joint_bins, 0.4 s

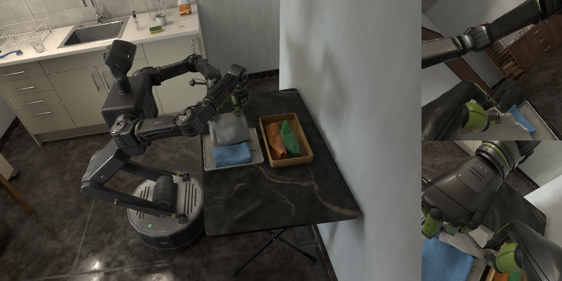R joints 104 17 -85 64 107 -92 -39, 530 -67 192, 0 -38 -92, 1 92 -38, 1, tips 15 37 125, 24 52 126, 6 54 127, -10 43 56, -22 42 51. L joints 84 33 -75 106 113 -43 -26, 410 -73 183, 0 -45 -89, 0 89 -45, 2, tips 14 -35 126, 25 -50 126, 6 -52 127, -10 -43 56, -22 -41 51. Torso joints 256. Base. Camera 525 -1177 1029, -10 74 -66, 99 0 -15

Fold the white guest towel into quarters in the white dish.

125 126 122 124 121 125 124 0 128 128 128 128 128 128 128 128 128 128 128 128 128 128 128 104 128 132 127 134 150 104 0 128 128 128 128 128 128 128 128 128 128 128 128 128 128 128 128 128 128 128
